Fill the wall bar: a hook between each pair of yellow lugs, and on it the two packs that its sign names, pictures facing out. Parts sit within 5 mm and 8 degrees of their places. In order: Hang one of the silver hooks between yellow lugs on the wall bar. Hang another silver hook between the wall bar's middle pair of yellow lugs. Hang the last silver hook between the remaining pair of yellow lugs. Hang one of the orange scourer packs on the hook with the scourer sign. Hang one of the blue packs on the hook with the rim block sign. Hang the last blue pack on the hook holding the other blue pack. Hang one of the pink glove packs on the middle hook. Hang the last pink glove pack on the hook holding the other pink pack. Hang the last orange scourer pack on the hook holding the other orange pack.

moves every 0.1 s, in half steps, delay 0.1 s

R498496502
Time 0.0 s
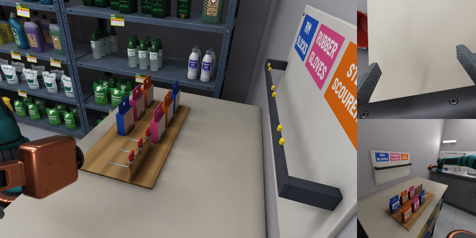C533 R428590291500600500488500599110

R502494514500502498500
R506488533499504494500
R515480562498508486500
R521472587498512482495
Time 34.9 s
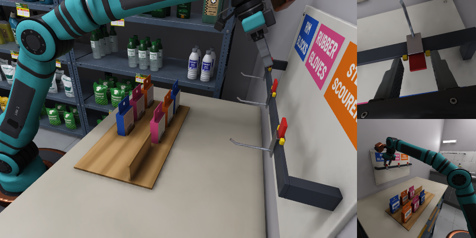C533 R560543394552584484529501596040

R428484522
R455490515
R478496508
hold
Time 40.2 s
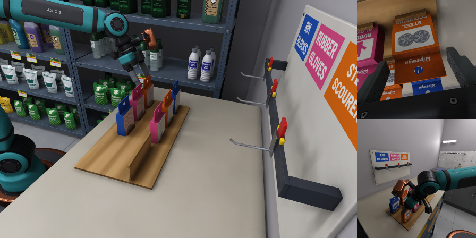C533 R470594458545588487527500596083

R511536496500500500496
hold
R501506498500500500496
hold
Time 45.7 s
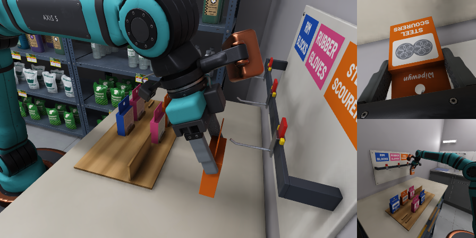C533 R519564323544589486529501596070

hold
hold
R512496496
R525496493
R536502491
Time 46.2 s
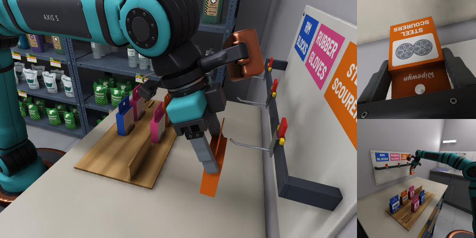C533 R520564323544589486529501596070

R536506491
R536504490
R538502487
R542500488
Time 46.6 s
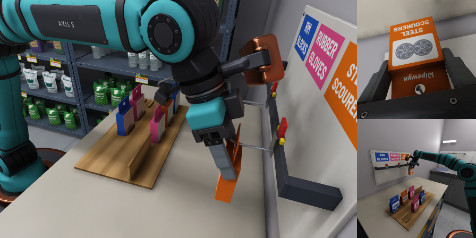C533 R526565321544589486529501596070

R543500486
R537500492
R526502494
R514502497
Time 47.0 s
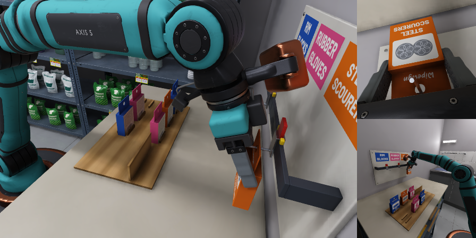C533 R534566318544589486529501596070

hold
hold
hold
R498498503500500500514
hold
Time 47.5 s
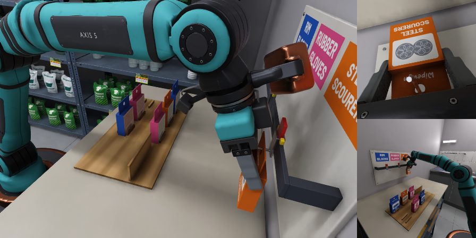C533 R535566318544589486529501596070

hold
hold
R488494504
R472492510
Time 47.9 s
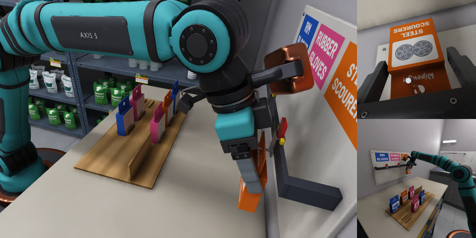C533 R535566318544589486529501596084

R447488517
R424486526
R420486525
R429488522
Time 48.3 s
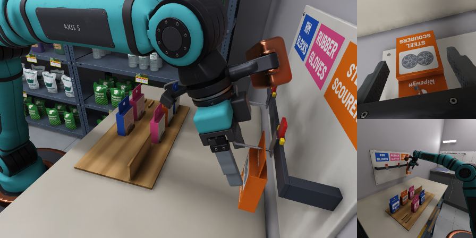C533 R526565321544589486529501596084

R455492513
R478496507
hold
hold
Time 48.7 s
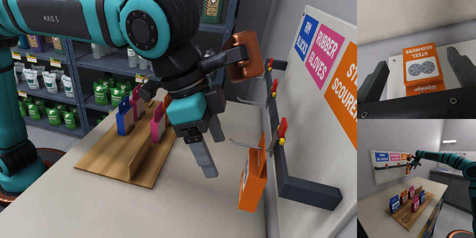C533 R519564323544589486529501596084

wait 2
R496496502
R489498512
R475502529
R457504555
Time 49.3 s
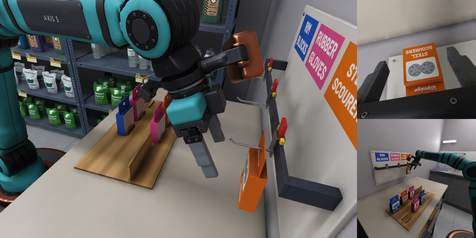C533 R519564323544589486529501596084

R437510581
R426512597
R421516604
R420516605
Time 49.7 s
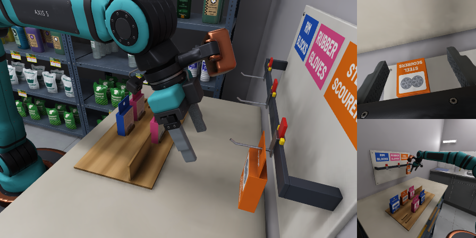C533 R509566335544588486529501596084

R421516604
R420516605500498500500
R419516604
R419516604
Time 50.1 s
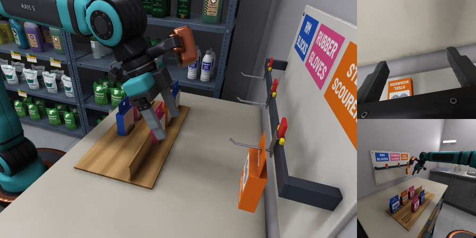C533 R496570353545588486529501596084

R420514605
R421516603
R421516603503498500500
R421516603
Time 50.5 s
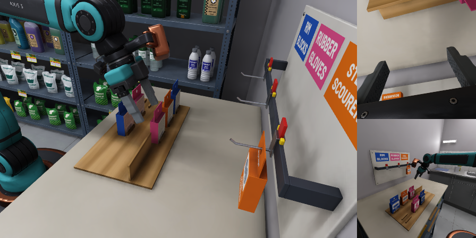C533 R482573372545588486528501596084

R419516604
R420516605
R419516605
R424516598
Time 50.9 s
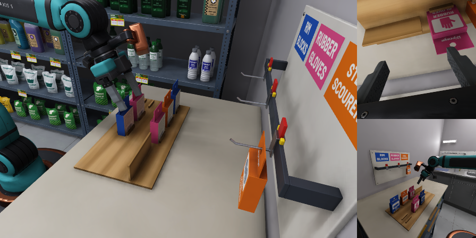C533 R468577390545588487528500596084

R430514593
R442512577500498500500
R456508557
R473504534
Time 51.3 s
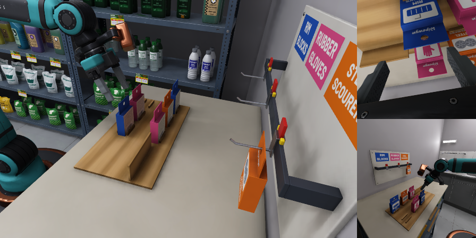C533 R455579407545588487527501596084

R485500517
R494500505502500501500
hold
R498498499
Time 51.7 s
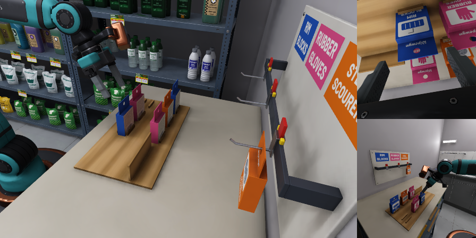C533 R452580412545588487527500596084

hold
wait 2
R500498497
hold
hold
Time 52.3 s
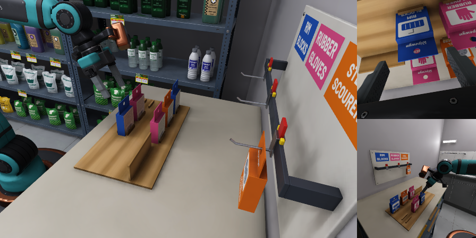C533 R452580411545588487527500596084

hold
R504518498
R512538497
R519560494
